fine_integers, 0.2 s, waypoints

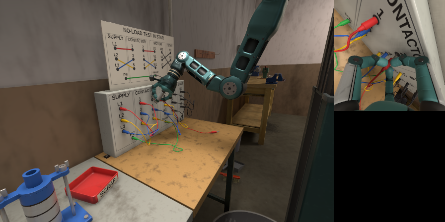R 555 40 216, 66 -1 -75, 34 -88 32, 10, tips 0 -13 136, 10 6 136, -13 8 136. Base. Camera 47 667 381, 56 -79 -27, -82 -57 -4
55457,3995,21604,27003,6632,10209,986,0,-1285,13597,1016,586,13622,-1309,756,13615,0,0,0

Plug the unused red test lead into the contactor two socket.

55893,4010,21645,27001,6659,10143,0,0,-845,13276,1012,555,13647,-815,209,13152,2,0,-2
